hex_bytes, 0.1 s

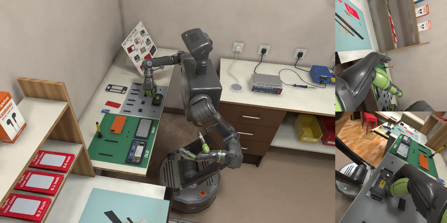R -70 1154 1342, 25 97 -3, -14 0 -99, 0, tips 32 56 85, 17 55 127, 6 45 83, -10 40 79, -25 41 77. L 127 926 742, -64 -28 72, 76 -32 56, 96, tips 15 12 123, 21 -106 124, 4 -106 125, -13 -107 122, -28 -104 102. Base. Camera 1193, 1 70 71, 100 -2 0

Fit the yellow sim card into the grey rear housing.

800800800800800800FFF8008008008008008008077F77DE80B8037F4800800800800800800800800800000800800800800800800800800800800800800800800800800800800
